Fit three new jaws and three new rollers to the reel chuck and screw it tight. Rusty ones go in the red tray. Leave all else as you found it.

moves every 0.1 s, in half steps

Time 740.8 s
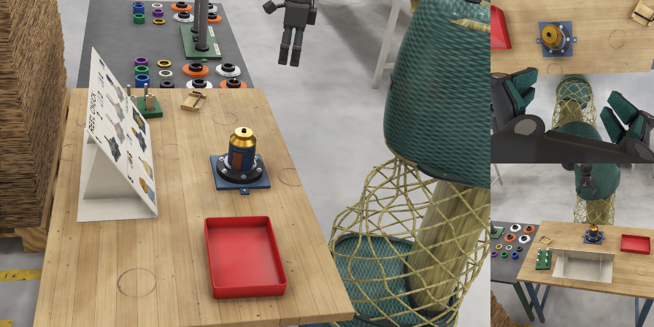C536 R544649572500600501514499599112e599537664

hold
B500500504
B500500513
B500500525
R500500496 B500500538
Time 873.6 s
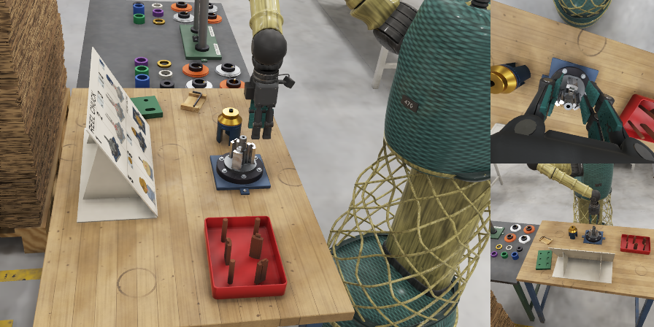C536 R528691553501600501514501401042e523581661

R459470583500562500530e531490593
R453494596500578500500e531500595
R453508598500584502518e533504591
R455512598502584502500e532510587
R460522587502574502514
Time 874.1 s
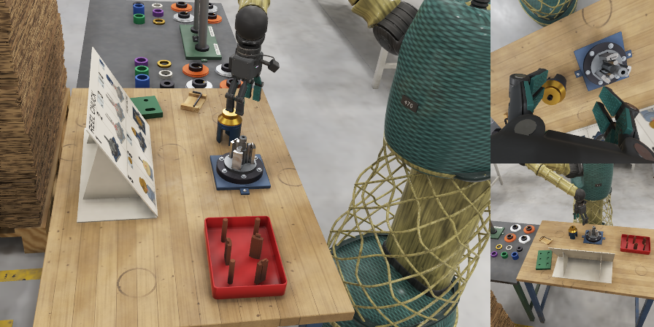C536 R516689578501600500446500416089e532581687

R464542571502558502500
R475552545502538500500
R490544519
R498528504
R502512500500500502500
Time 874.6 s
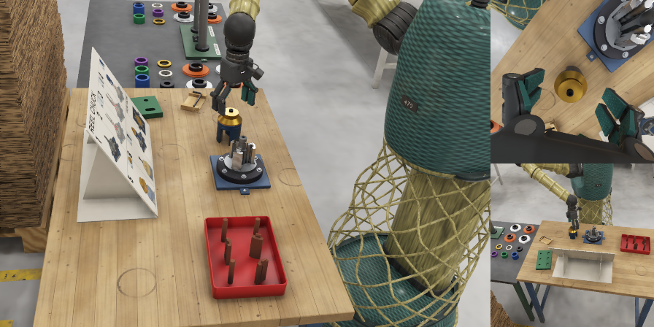C536 R511699589501600500424501435097e533585693

Re498504502
hold
R500500500
hold
hold
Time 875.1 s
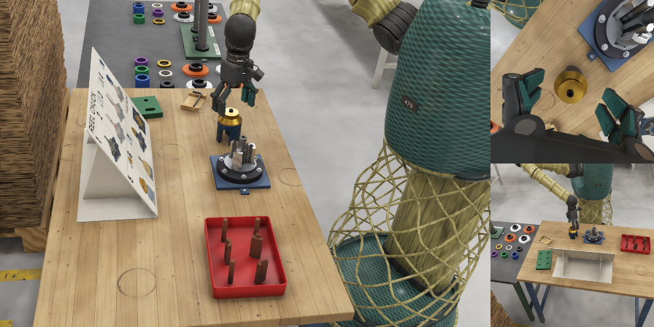C536 R511700589500600500424500435097e532585693

R502522500502502500500
R500548500
R500568498500502500500e475524479
R500572498e471530479
R500560500e478522482
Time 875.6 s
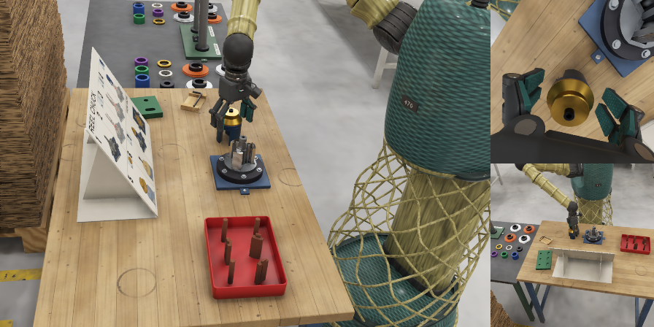C536 R510715589501600500423501437097e527590688

R500538500e486514487
R502516500
R502504500
hold
hold
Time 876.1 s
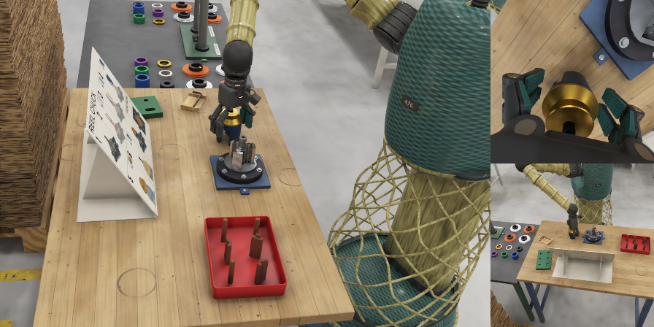C536 R510718589500600500423500437097e525591686

R502498500500500500460
R502498500500500500460
R500500500500500500460
R500500498500500500460
R502500500500500500490
R502500500500500500490
R502500500500500500490
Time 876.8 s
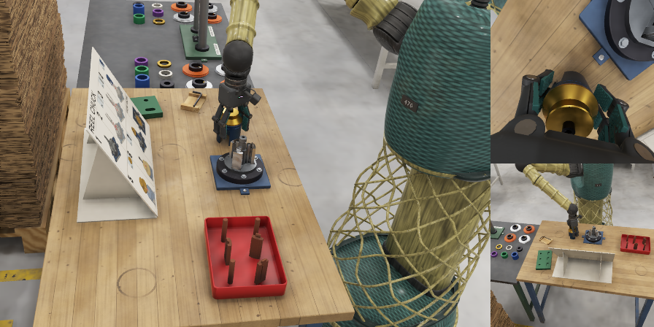C536 R511718589500600500423500437072e525591686

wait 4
R500484500
R502466498
R504436483e517474506
R508414467e518464496
R512400448e515458474
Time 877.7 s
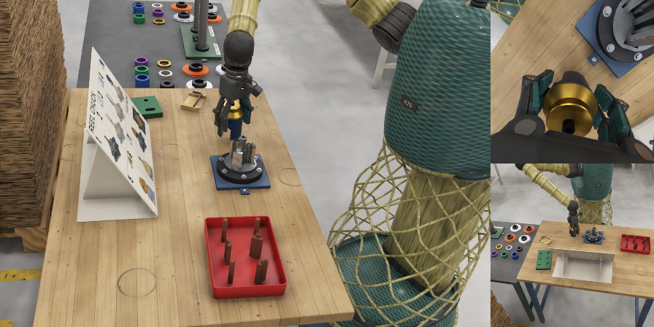C536 R511709586501600500423501437072e528587687

R514404430500498502500
R517416421
R519424419
R518424417e502462433
R518424417500498502500
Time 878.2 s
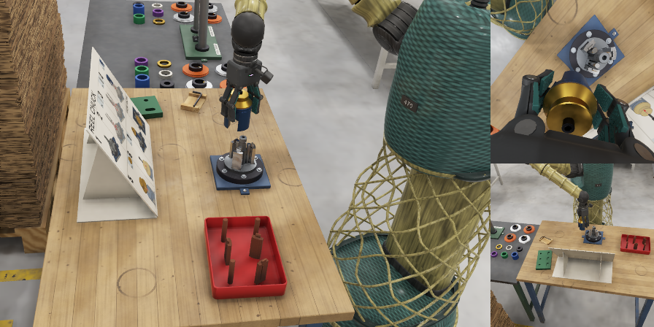C536 R515688566501600500423500436072e529576672

R518428417
R519438419
R515478438e497490440
R509520459
R504540481
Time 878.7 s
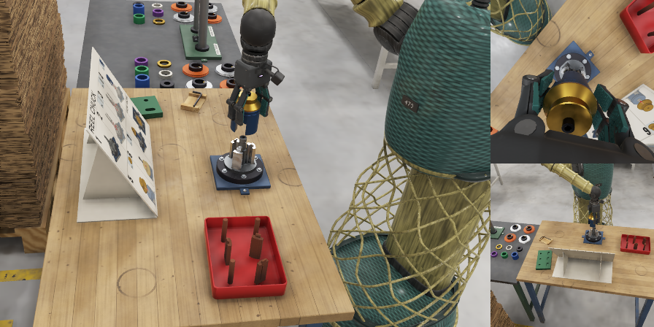C536 R519682548500600500424500435072e529571655

R502534496
R502526502
R502520502
R502514502
R502508500
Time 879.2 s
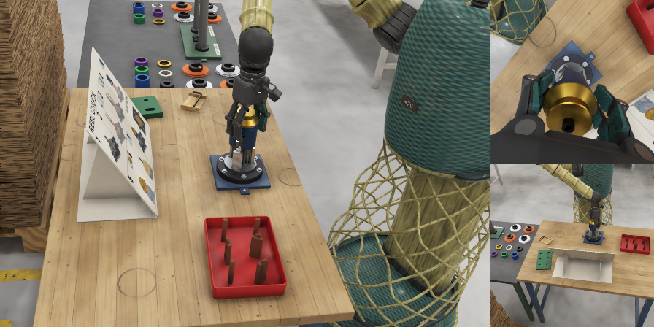C536 R519692548500600500424500436072e526573651

R502498500
hold
hold
hold
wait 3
R504488500
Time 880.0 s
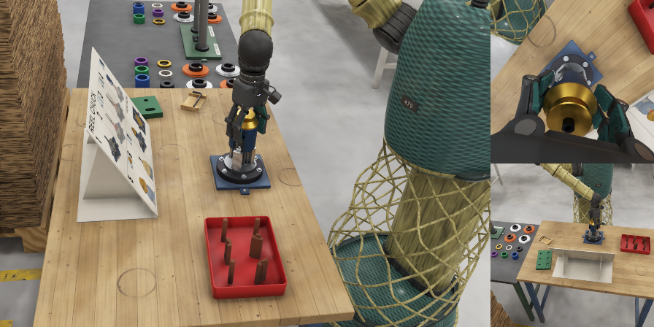C536 R519693548500600500424500436072e526574651

hold
hold
hold
R504488502502498500500
R504488502502496500500
R502496500e496508500
